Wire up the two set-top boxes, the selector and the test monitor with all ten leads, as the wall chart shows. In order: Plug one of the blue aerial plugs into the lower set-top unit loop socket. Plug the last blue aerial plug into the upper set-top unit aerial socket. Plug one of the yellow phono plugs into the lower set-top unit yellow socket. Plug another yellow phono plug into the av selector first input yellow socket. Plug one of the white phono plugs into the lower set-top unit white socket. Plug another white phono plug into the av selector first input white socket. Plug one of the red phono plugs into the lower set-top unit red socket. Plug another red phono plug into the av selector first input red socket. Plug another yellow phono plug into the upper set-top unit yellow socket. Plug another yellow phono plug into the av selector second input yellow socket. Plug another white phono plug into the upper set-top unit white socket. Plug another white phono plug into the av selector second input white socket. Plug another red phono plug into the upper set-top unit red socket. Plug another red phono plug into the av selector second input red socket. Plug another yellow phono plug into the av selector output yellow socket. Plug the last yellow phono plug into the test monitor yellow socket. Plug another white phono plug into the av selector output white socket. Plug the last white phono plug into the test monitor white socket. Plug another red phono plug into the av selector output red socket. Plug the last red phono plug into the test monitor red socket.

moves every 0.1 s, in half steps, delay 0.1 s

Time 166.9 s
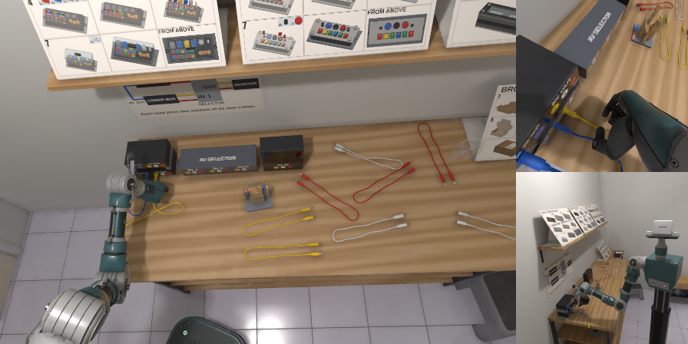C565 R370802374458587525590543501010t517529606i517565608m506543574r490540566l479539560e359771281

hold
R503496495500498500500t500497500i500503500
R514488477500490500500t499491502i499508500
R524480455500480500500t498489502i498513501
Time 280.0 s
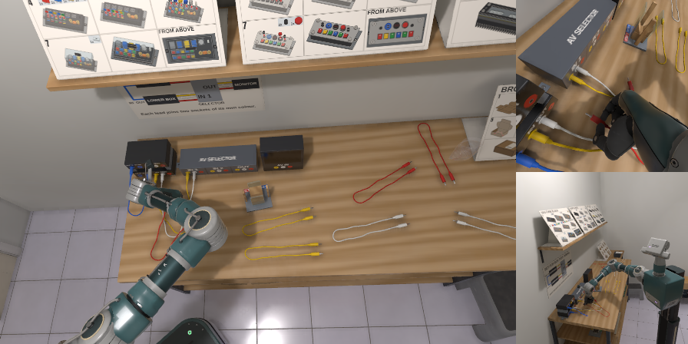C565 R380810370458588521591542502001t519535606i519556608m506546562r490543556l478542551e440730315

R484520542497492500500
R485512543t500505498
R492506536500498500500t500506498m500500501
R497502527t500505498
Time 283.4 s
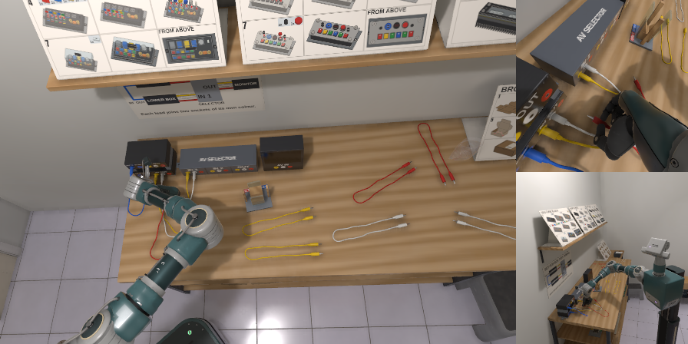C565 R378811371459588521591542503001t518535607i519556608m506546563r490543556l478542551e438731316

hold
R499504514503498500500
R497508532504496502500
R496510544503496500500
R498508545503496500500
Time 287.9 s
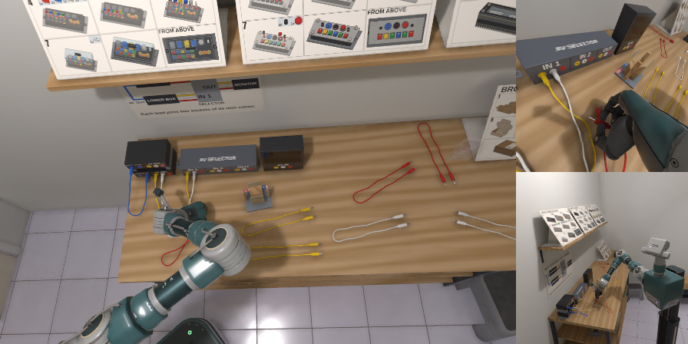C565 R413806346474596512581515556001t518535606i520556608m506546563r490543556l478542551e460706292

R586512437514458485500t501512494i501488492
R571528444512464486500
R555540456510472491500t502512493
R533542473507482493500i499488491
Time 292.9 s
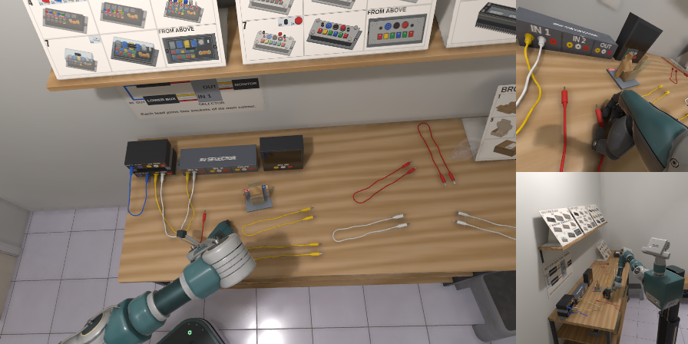C565 R430820334480597515561500579009t517530607i517564608m506543574r490541566l479539560e462703287

R495456497i501496500
R483450496t500496500i500504500
R451472493
R416500490
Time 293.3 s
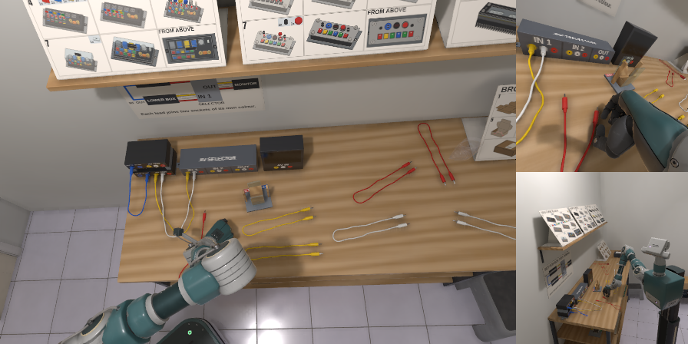C565 R428811333481597516561499579007t517531607i518563608m506544574r490541566l479539560e463698284

R391522490
R382530491
R376532488
R378530486
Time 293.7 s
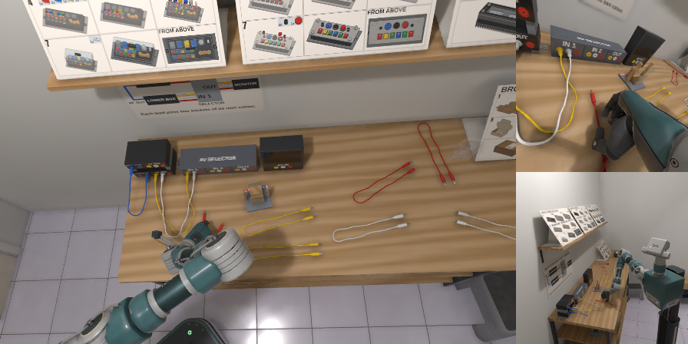C565 R406815331480597515561500579011t517529607i518566608m506544574r490541566l479539560e457715299

R390528486501500501500
R409524488
R434516492
R456510493i499499499
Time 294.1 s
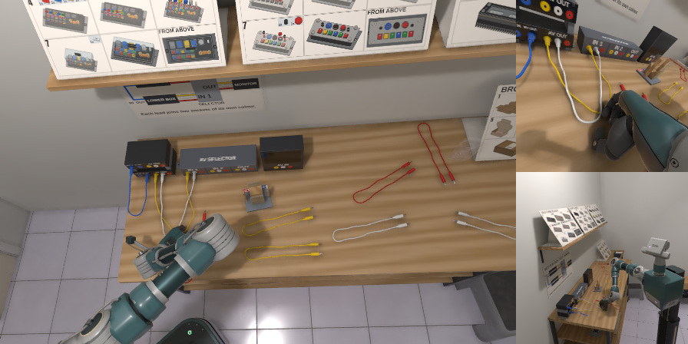C565 R385821329480597516561500579010t517529606i518566608m506544574r490541566l479539560e445730310

R479508495
Rt500497502
R497506497
Rt501495503i500499500
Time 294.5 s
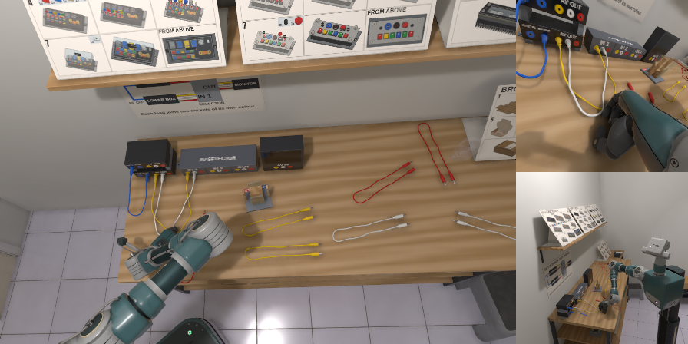C565 R381821329480597516562500579009t517531605i517566607m506544574r490541566l479539560e443732311

hold
R497496497t501494503e500490500
R499482496e500474500
R500464497e500458500
R501448499t500501499e504446499
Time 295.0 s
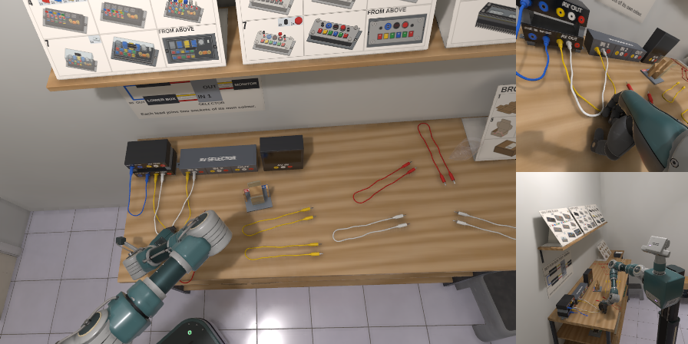C565 R380817328480597515561500579014t518525608i517565607m506544574r490541566l479539560e443728311

R501442499t500503499e507444496
R500444497e507446496
R502450496e503450497
R499456499e501452499
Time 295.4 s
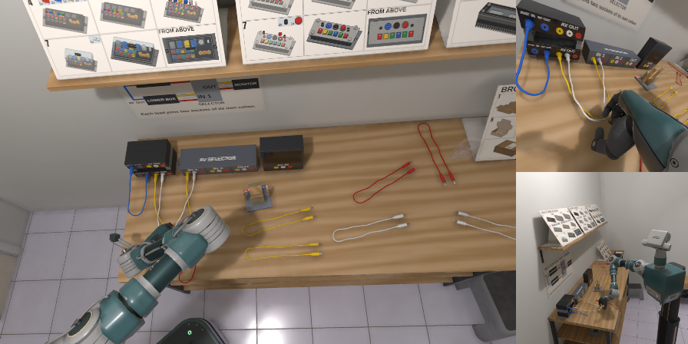C565 R381805328480597516561500579011t518528607i517565607m506544574r490541566l479539560e443717311

R500456497t499500500e503452497
R500458497e501454499
R500468497e499460501
R499484499
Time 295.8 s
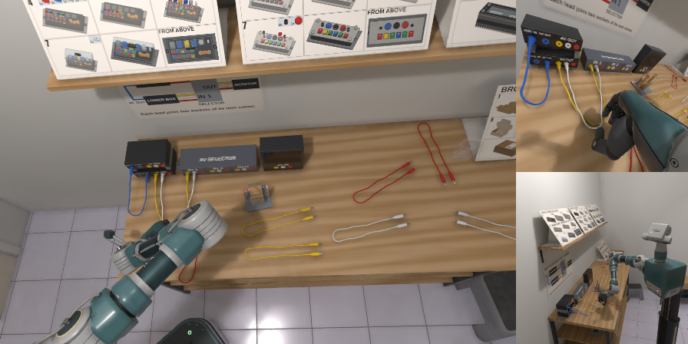C565 R381797328480597516561500579011t517528607i517565607m506544574r490541566l479539560e443708311

hold
R500500497
hold
hold
hold
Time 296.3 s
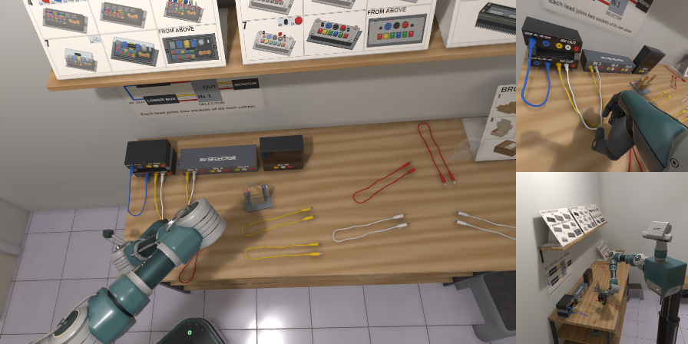C565 R381797328480597516561500579011t517528607i517565607m506544574r490541566l479539560e443708311

Re509502492
hold
Re512510486
hold
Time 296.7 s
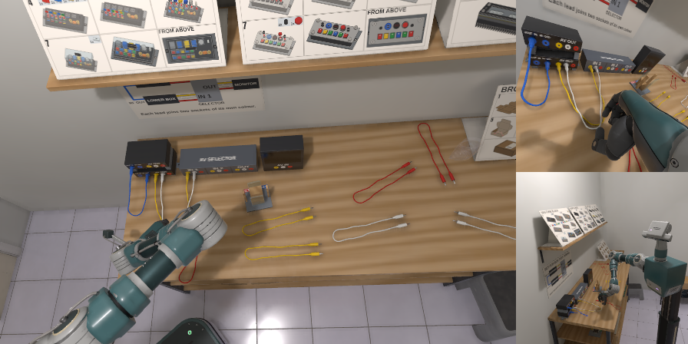C565 R380797329480597516561500579011t517528607i517565607m506544574r490541566l479539560e444709310

Re514512485
Re515512484
R500500494e514512485
R499498496500500500500e512510486
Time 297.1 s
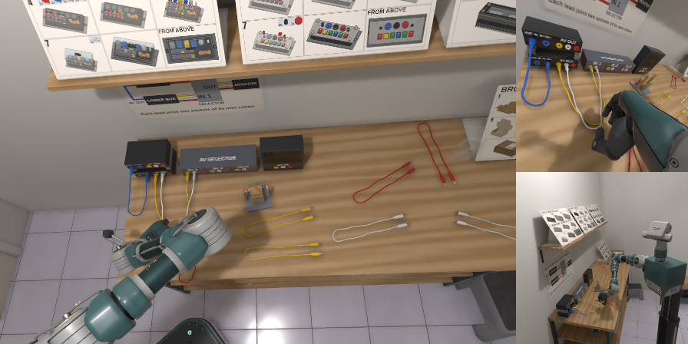C565 R381797329480597516561500579011t517528607i517565607m506544574r490541566l479539560e446712307

Re512512484
Re512512484
Re512516481
R500500497e512516481
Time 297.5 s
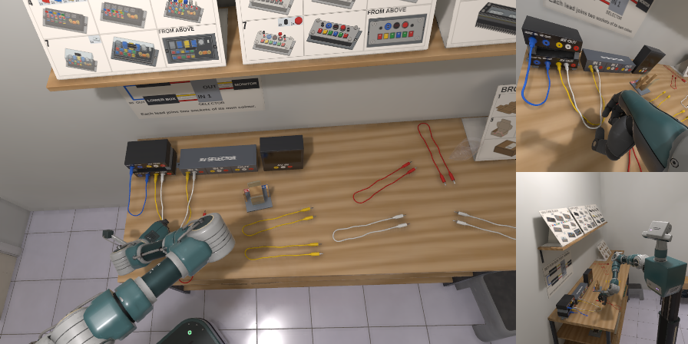C565 R381797329480597516561500579011t517528607i517565607m506544574r490541566l479539560e449716303

R499500496e514520477
Re516524473
R499500496e516530467
R499500496500500500500e516534461
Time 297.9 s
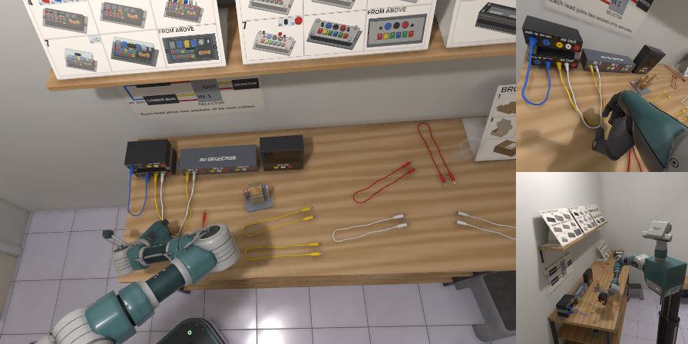C565 R381797328480597516561500579011t517528607i517565607m506544574r490541566l479539560e451722298

Re515540454
R499500496e514546447
R499502496500500500500e510554440
Re504560432
